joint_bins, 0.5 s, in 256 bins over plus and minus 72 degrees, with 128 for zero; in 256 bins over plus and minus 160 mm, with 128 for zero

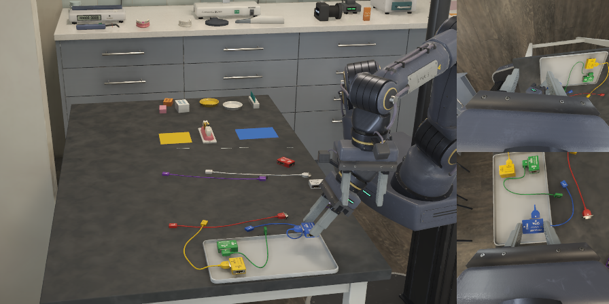R joints -60 84 3 36 -50 72 87, 483 317 880, 58 -11 -80, -19 -98 -1, 44. L joints 11 19 -14 72 -14 82 45, 451 455 1012, 0 0 -100, 93 -37 0, 58. Torso joints 438. Camera 1091 1427 1616, -31 -86 -41, -94 34 1

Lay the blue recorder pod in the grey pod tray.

128 129 128 128 128 127 128 80 128 128 128 128 128 128 128 134 128
